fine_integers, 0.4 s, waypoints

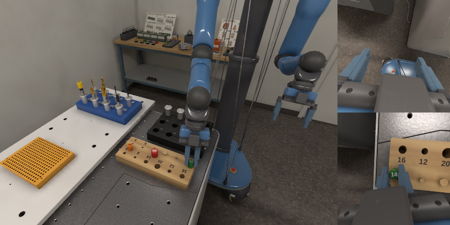R 670 -53 941, 37 10 -92, 26 -97 0, 20. L 377 240 1013, 37 0 -93, 1 -100 0, 94. Base. Camera 1068 40 1449, -73 -33 -60, -42 91 1
67022,-5253,94134,-30000,-3953,-6040,2036,37680,23996,101258,30835,85,5988,9400,0,0,0

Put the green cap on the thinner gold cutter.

67002,-5344,96312,-30032,-3823,-6044,41,37671,23995,101262,30835,86,5990,9400,-11,-7,0
